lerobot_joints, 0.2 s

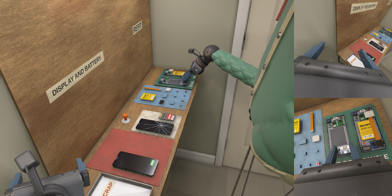R joints -17 20 39 102 51 -66 141, 514 -708 35, 66 6 -75, 9 -100 0, 37. L joints -17 9 13 140 56 -68 136, 534 235 283, 71 -59 -38, -67 -73 -13, 110. Torso joints 930. Base. Camera 192 428 665, 38 -75 -55, -91 -42 -6
{"right_j1.pos": -16.7, "right_j2.pos": 19.9, "right_j3.pos": 38.6, "right_j4.pos": 101.7, "right_j5.pos": 51.4, "right_j6.pos": -65.5, "right_j7.pos": 140.7, "right_grip.pos": 34, "left_j1.pos": -17.0, "left_j2.pos": 9.4, "left_j3.pos": 13.1, "left_j4.pos": 139.8, "left_j5.pos": 55.9, "left_j6.pos": -68.3, "left_j7.pos": 136.3, "left_grip.pos": 100, "t1.pos": 930.4, "forward.pos": 0.0, "left.pos": 0.0, "turn_left.pos": 0.0}

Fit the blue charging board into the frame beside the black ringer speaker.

{"right_j1.pos": -16.6, "right_j2.pos": 19.9, "right_j3.pos": 38.6, "right_j4.pos": 101.6, "right_j5.pos": 51.3, "right_j6.pos": -65.4, "right_j7.pos": 140.7, "right_grip.pos": 31, "left_j1.pos": -17.0, "left_j2.pos": 9.4, "left_j3.pos": 13.1, "left_j4.pos": 139.8, "left_j5.pos": 55.8, "left_j6.pos": -68.3, "left_j7.pos": 136.3, "left_grip.pos": 100, "t1.pos": 930.4, "forward.pos": 0.0, "left.pos": 0.0, "turn_left.pos": 0.0}
